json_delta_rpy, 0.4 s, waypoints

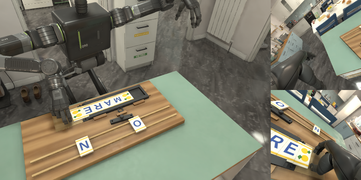R 434 -315 884, 2 -1 -100, 95 -32 2, 38, tips 15 22 124, 23 74 125, 6 75 125, -10 40 66, -21 39 59. L 448 377 1152, 0 0 -100, -100 0 0, 96, tips 15 12 123, 21 -106 124, 4 -106 125, -13 -107 122, -28 -104 102. Base. Camera 1032 -425 1532, -57 47 -67, 62 78 2

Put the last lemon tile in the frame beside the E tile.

{"right": {"position": {"x": 9.1, "y": 48.9, "z": -0.4}, "rotation": {"roll": 0.0, "pitch": 0.4, "yaw": -0.3}, "grip": 0.40, "thumb": {"thumb_x": -0.5, "thumb_y": -3.9, "thumb_z": 0.4}, "index": {"index_x": 0.0, "index_y": -1.2, "index_z": 0.1}, "middle": {"middle_x": 0.0, "middle_y": -1.2, "middle_z": 0.1}, "ring": {"ring_x": 0.4, "ring_y": 0.1, "ring_z": 0.7}, "little": {"little_x": 0.0, "little_y": 0.2, "little_z": 0.8}}, "left": {"position": {"x": 0.2, "y": 0.0, "z": -0.1}}}
